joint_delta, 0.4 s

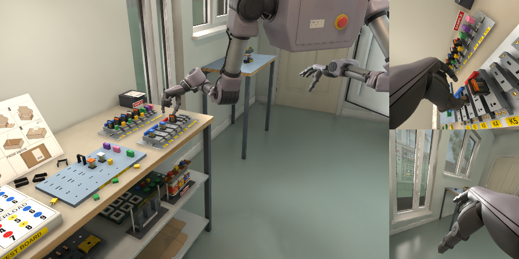R joints -46 12 139 17 -26 17, 316 -239 211, 45 38 -81, 89 -17 42, 96, tips 15 -12 123, 26 105 124, 5 106 125, -16 106 122, -40 102 103. L joints 9 6 76 -48 -88 48, 406 462 104, -47 38 -80, -55 -83 -8, 26, tips 15 -16 124, 23 -74 125, 5 -40 81, -11 -40 66, -27 -38 59. Torso joints 641. Base. Camera -938 644 655, 88 -20 -44, -24 -97 -3

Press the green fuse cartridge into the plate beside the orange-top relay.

R500499500500500499500i500500500r500500500 L342631663630497511504t500501500i501496501m500496493r500500500l500500500 B500500500
